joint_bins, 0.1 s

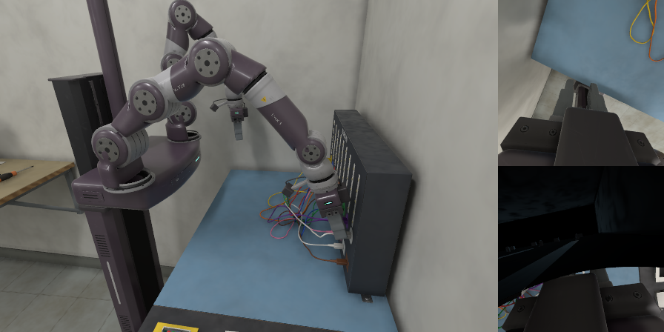R joints 1 46 3 88 1 21 -2, 607 -199 152, 36 0 -93, 0 -100 0, 26. L joints 28 -2 6 146 1 27 -12, 255 292 229, 5 2 -100, 30 -95 0, 26. Torso joints 731. Base. Camera 497 -775 562, -17 90 -40, 98 17 -3

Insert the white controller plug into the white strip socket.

131 116 130 139 138 128 109 70 128 128 128 128 128 128 128 70 128 128 128 128
